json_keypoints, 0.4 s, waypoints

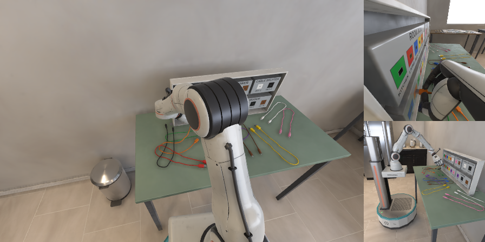R 710 30 98, 57 -4 -82, -4 -100 2, 0, tips 22 52 154, 26 82 157, 9 64 89, -14 61 80, -31 59 72. Base. Camera 23 149 731, 71 -7 -70, -10 -100 0
{"arm": {"points": [642.0, 34.6, 197.1, 710.3, 39.7, 98.1, 709.5, 19.7, 98.5], "thumb": [21.7, 52.0, 153.8], "index": [25.9, 81.9, 157.3], "middle": [9.2, 63.6, 88.9], "ring": [-14.4, 60.9, 79.5], "little": [-31.3, 59.2, 72.0]}, "base": [0.0, 0.0, 0.000]}

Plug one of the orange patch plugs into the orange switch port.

{"arm": {"points": [642.4, 35.0, 197.5, 710.8, 40.2, 98.5, 710.0, 20.2, 99.0], "thumb": [29.3, 83.7, 133.8], "index": [33.3, 48.5, 132.9], "middle": [9.2, 63.9, 89.7], "ring": [-14.7, 61.3, 79.2], "little": [-30.5, 58.6, 72.9]}, "base": [-0.1, -0.2, 0.000]}
